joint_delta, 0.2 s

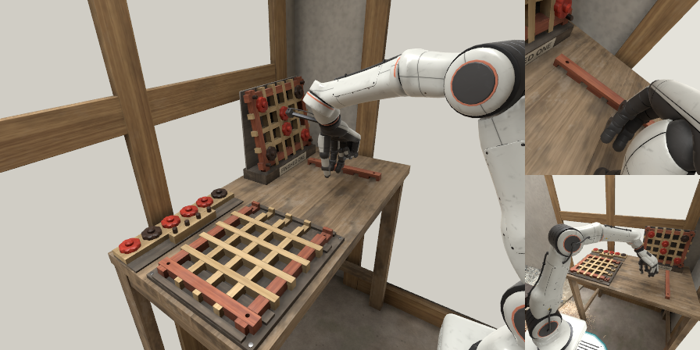R joints 30 23 85 -56 72 60, 569 -414 82, 0 5 -100, -9 -99 -5, 34, tips 21 39 176, 34 94 178, 9 94 178, -14 57 94, -30 55 84. Torso joints 342. Base. Camera 250 480 524, 50 -75 -44, -84 -53 -6

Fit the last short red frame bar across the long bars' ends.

R543541444503484468501t500500500i500500500m500501500r500500499l500500500 B500500500
